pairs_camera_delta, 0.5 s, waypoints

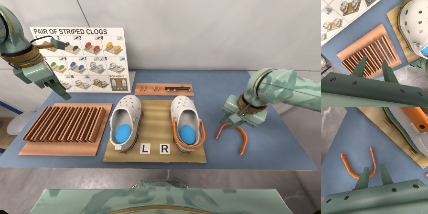R 272 67 435, 0 58 82, -78 -52 36, 30. L -350 -53 386, 0 57 82, 70 58 -41, 44. Base. Head 0 55. Camera 457, 0 -57 -82

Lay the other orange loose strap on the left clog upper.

R: position x=+0 y=+30 z=+42 rotation rx=+0.2 ry=+0.7 rz=+0.2 | L: position x=+0 y=+0 z=+0 | base forward=+0 left=+0 turn_left=+0.0
